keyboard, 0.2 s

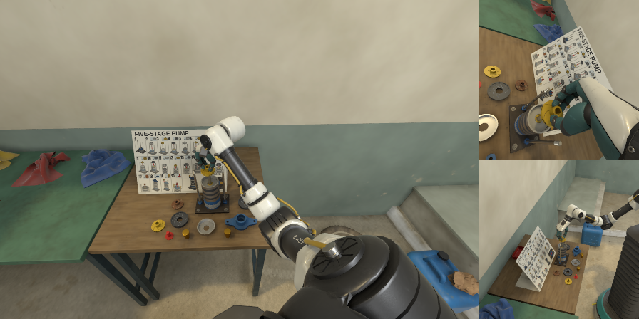R -122 520 559, 0 100 0, -81 0 58, 13, tips 16 33 124, 24 61 125, 6 61 125, -10 42 56, -22 42 51. Base. Head -42 41. Camera 756, 0 65 76, 100 0 0

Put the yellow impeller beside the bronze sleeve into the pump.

> d1 f14 w1 q2 x13
